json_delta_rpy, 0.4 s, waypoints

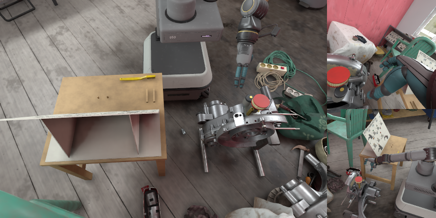R 489 173 585, 31 13 -94, 83 -52 20, 68, tips 12 -1 105, 20 79 105, 5 80 106. Base. Camera 881 -108 1099, -48 1 -88, 4 100 -1

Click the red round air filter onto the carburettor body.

{"arm": {"position": {"x": -1.3, "y": -2.3, "z": 0.6}, "rotation": {"roll": -0.2, "pitch": -0.1, "yaw": 0.0}, "index": {"index_x": -0.1, "index_y": 0.5, "index_z": -0.1}, "middle": {"middle_x": -0.1, "middle_y": 0.2, "middle_z": 0.0}}, "base": {"forward": -0.3, "left": 0.0, "turn_left": 0.0}}
